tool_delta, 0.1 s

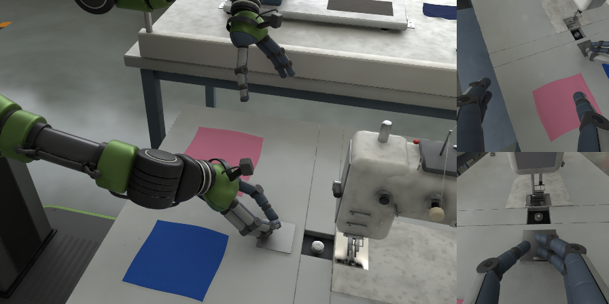R 77 585 513, 77 62 -14, -17 0 -98, 7, tips 0 -12 145, 12 11 146, -12 12 147. L 83 471 800, 36 86 -37, -66 -5 -75, 126, tips 0 75 145, 12 -74 147, -12 -74 147. Camera 611, 0 64 77, 100 -1 0

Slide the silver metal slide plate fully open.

R484498489500499500502t500500500i500501500m500502501 L500500500
